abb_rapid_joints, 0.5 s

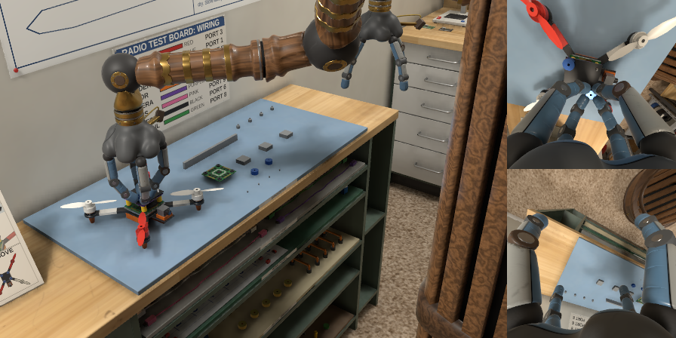R joints 71 46 -89 105 47 -101 -60, 602 -354 1061, 0 0 -100, 0 100 0, 195, tips 0 -110 179, 109 0 179, 0 109 179, -109 0 179. L joints -45 46 102 98 -44 -87 19, 570 384 956, 1 -1 -100, -19 -98 1, 14, tips 0 15 179, 16 1 179, 1 -19 180, -17 0 179. Torso joints 631. Base. Camera -449 736 1598, 73 -47 -49, -55 -83 -3
T_ROB_R: MoveAbsJ [70.6,45.6,-89.3,104.8,46.6,-100.7,-60.4], vmax, fine, tool0;
T_ROB_R: g_MoveTo 195.4;
T_ROB_R: Set_thumb [0.0,-109.6,178.9];
T_ROB_R: Set_index [109.4,0.0,179.0];
T_ROB_R: Set_middle [0.0,109.4,179.0];
T_ROB_R: Set_ring [-109.4,0.0,179.0];
T_ROB_L: MoveAbsJ [-44.9,45.6,102.3,98.4,-43.6,-87.3,19.1], vmax, fine, tool0;
T_ROB_L: g_MoveTo 14.2;
T_ROB_L: Set_thumb [0.0,15.2,178.9];
T_ROB_L: Set_index [16.3,0.7,179.0];
T_ROB_L: Set_middle [1.0,-18.5,179.8];
T_ROB_L: Set_ring [-17.4,-0.5,179.5];
Set_torso [631.4];
Set_base [0.0,0.0,0.0];

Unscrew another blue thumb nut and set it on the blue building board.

T_ROB_R: MoveAbsJ [70.6,45.6,-89.3,104.9,46.6,-100.7,-60.4], vmax, fine, tool0;
T_ROB_L: MoveAbsJ [-40.0,58.1,111.3,98.1,-53.9,-76.7,73.1], vmax, fine, tool0;
T_ROB_L: g_MoveTo 0.3;
T_ROB_L: Set_thumb [0.0,6.3,173.9];
T_ROB_L: Set_index [3.7,-0.2,171.8];
T_ROB_L: Set_middle [-2.3,-4.4,172.2];
T_ROB_L: Set_ring [-5.5,-0.7,172.8];
Set_base [-0.1,0.0,0.0];
